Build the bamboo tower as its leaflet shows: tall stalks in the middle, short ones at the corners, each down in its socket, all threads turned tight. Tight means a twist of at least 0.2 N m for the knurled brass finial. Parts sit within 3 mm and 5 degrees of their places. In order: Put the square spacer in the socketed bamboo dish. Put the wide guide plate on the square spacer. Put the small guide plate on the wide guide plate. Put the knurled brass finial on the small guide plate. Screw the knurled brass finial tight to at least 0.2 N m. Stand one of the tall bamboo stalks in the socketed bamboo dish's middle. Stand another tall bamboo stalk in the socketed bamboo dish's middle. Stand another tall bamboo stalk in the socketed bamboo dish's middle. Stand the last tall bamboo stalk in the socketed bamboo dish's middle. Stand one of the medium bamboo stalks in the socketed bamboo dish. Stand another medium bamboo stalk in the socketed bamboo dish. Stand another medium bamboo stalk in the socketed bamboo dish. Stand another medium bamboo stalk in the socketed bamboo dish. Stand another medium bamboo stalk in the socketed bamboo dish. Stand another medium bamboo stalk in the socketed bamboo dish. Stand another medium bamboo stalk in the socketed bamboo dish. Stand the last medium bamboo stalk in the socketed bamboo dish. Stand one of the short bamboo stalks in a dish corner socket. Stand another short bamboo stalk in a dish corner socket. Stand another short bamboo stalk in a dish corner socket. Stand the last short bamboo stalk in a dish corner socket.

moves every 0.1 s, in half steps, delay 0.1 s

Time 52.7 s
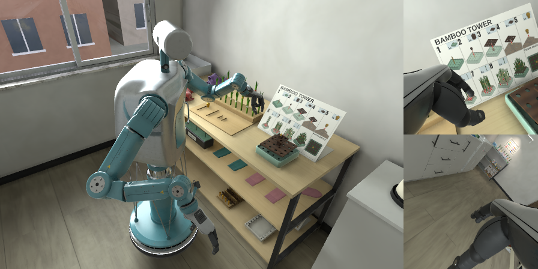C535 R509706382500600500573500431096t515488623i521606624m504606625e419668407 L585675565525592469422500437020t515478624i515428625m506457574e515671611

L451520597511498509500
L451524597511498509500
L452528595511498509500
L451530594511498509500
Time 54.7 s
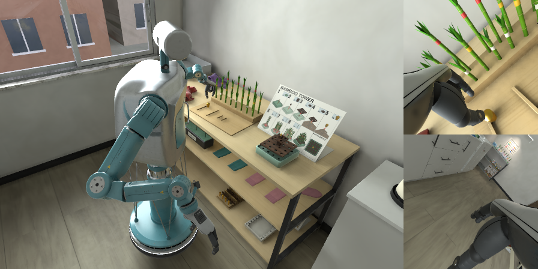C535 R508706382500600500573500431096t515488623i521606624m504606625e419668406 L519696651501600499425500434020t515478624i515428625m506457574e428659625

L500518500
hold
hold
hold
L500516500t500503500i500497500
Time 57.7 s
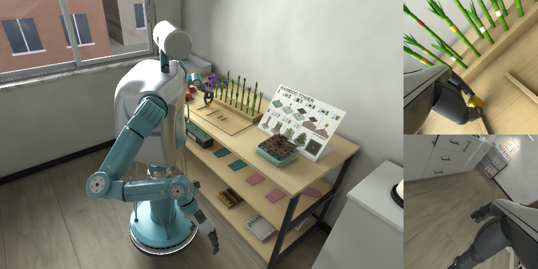C535 R509706382500600500573500431096t515488623i521606624m504606625e419668406 L518708651500600500425500434010t515471624i516435625m506456569e427663620

L534456484500502497500m500500497
L564476467499506494500e547506531
L582496448499508494500e563518531
L584506437501506493500t501488497m500500497e567526522
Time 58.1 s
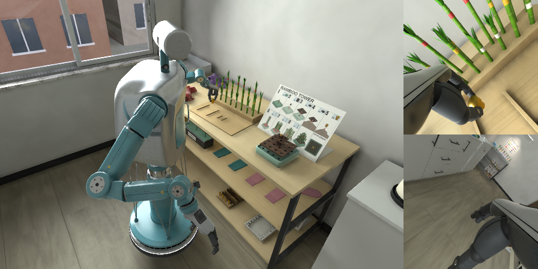C535 R508706382499600500573500431096t515488623i521606624m504606625e419668406 L527701646503600499423502436010t515471624i516435625m506456566e433663625

L578508427500506490500e565528512
L573504421498508490500
L572498417498508490500m500499499
L570492415499508492500
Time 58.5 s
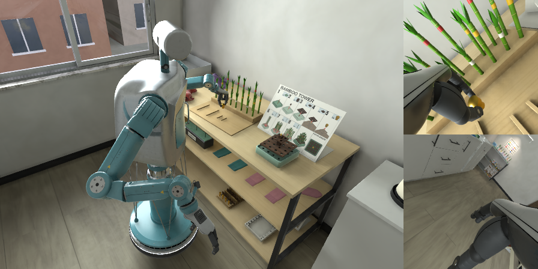C535 R509706382499600500573500431096t515488623i521606624m504606625e419668406 L544702630509600499420506440010t515471624i516435625m506456563e447668629

L566488414499508492500
L563484415499510492500
L563480415499510492500
L564476413499508494500
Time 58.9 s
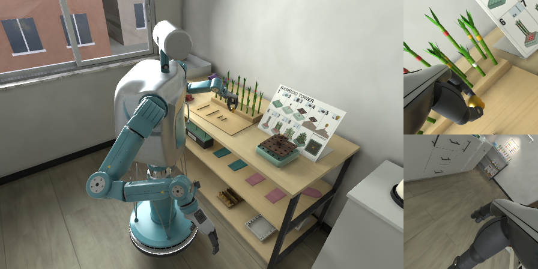C535 R509706382499600500573500431096t515488623i521606624m504606625e419668406 L559700612515599498417511445011t515471624i516435625m506455563e464674629

L564476413500508497500
L564474413500510497500
L561472413500510497500
L561470413501510498500
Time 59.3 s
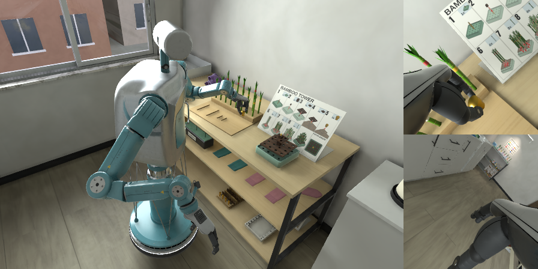C535 R509706382499600499573500431096t515488623i521606624m504606625e419668406 L573695594517599498414513450011t515471624i516435625m506455563e485678622

L561470413502510501500
L561470413502510501500
L561470413500508503500
L561470413502508504500
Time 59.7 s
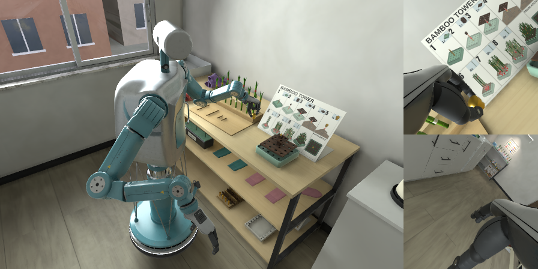C535 R509706382499600499573500431096t515488623i521606624m504606625e419668406 L586689576516599498411513456011t515471624i516435625m506455563e505680609

L560468412501508506500
L556464411501510506500
L551462410502508507500e570456425
L547460409502508507500
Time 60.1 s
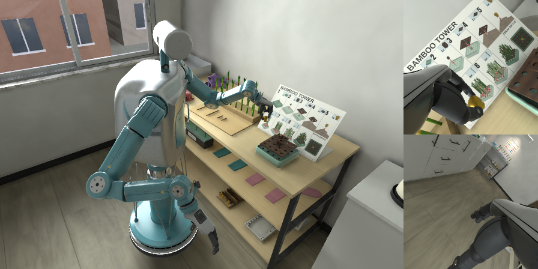C535 R509706382499600499573500431096t515488623i521606624m504606625e419668406 L598682557510599498408509462011t515471624i516435625m506455563e522675593

L544458406502508507500
L538456404501508508500e555430434
L529456405501508508500e552416450
L524460408501506506500e544416453
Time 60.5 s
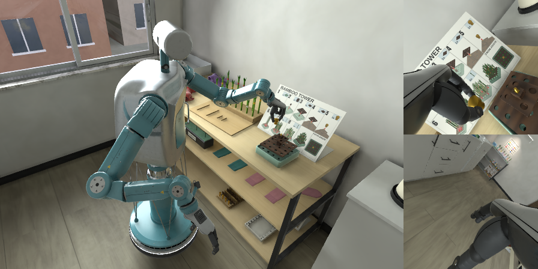C535 R509706381499600499573500431096t515488623i521606624m504606625e419668406 L607673537504600500406503467011t515471624i516435625m506455563e535662577

L518480419499506504500e526440449
L513506438499504504500
L508522462499504502500
L504526483
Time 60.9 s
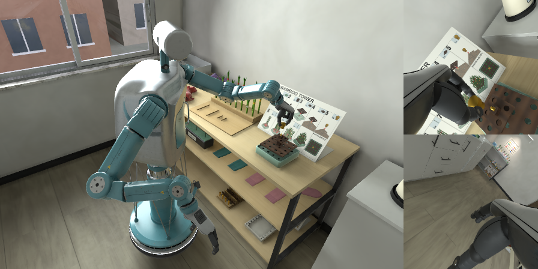C535 R509706381499600500573500431096t515488623i521606624m504606625e419668406 L611671521500600500404500471011t515471624i516435625m506455563e541649566

L501522496
hold
hold
hold
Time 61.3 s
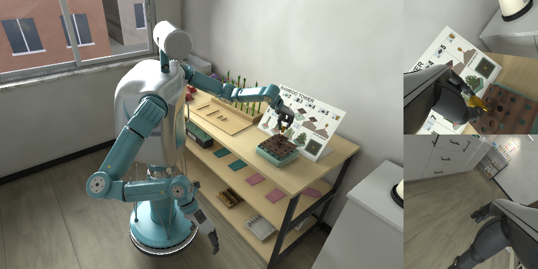C535 R509706382499600500573500431096t515488623i521606624m504606625e419668406 L611674520500600500404500471011t515471624i516435625m506455563e540650565

L500502503
L499506502
L499510502
L499510502
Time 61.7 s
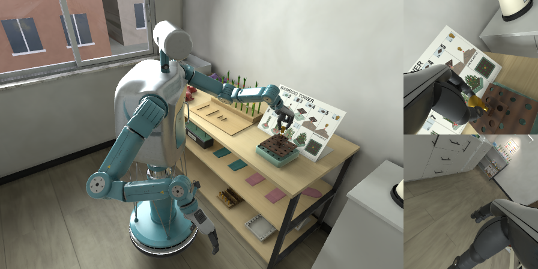C535 R509706382499600500573500431096t515488623i521606624m504606625e419668406 L611675520500600500404500472011t515471624i516435625m506455563e540651565

L499512502
L500512500
L500512500
L500510500
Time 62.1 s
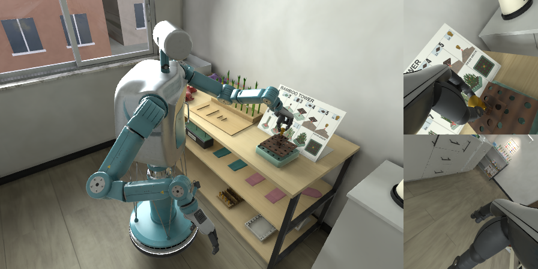C535 R509706382500600500573500431096t515488623i521606624m504606625e419668406 L611678521500600500404500471011t515471624i516435625m506455563e540652565

L500512500
hold
hold
L500500500
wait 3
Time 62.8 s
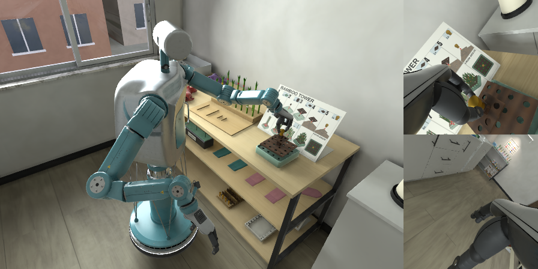C535 R509706382500600500573500431096t515488623i521606624m504606625e419668406 L611679521500600500404500471011t515471624i516436625m506455563e539653565

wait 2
L502500501500546500500t502486496i501513496
L502500501500592500500
L500500500500612500500
L500500500500614500500
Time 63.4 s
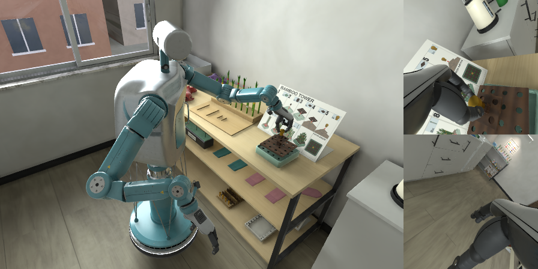C535 R509706382500600500573500431096t515488623i521606624m504606625e419668406 L611679521500600500401500513011t517471624i515436625m506455563e539655572

L500500500499614502500
L500500500499610502500
L500500500497600500500
L501500498498588499500t498487496e523442472
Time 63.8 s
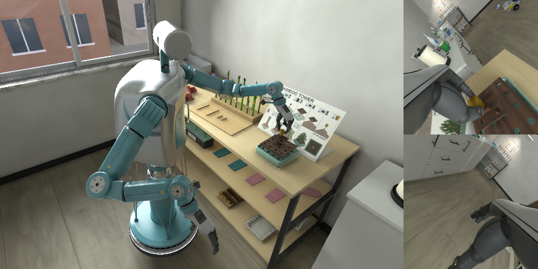C535 R509706382500600500573500431096t515488623i521606624m504606625e419668406 L611679521500600501441499581010t517471624i515436625m506455563e541651579

L501500498500576500500
L500498500500546500500
hold
hold
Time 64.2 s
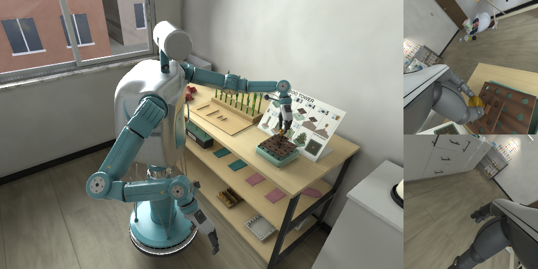C535 R509706381500600500573500431096t515488623i521606624m504606625e419668406 L611679520500600500481500598011t516471624i515436625m506455563e545640572

L500500500500500500500
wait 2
Lt499490497i502510497
Lt500497499i501504499
Lt500501500i500499500
Lt500501500i500499500
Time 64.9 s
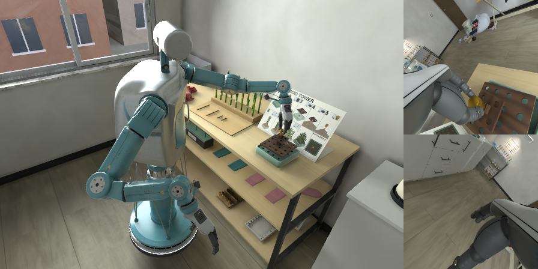C535 R509706382500600500573500431096t515488623i521606624m504606625e419668406 L611679520500600500481500598012t516472624i515435625m506455563e545640572

Lt500502500i500498500
Lt500502500i500498500
Lt500503500i500497500
Lm500501502
L500500500500496500500t499501500m500501506
L503500500500470500500i500499500m500501508
L502502501500440500500m500501507
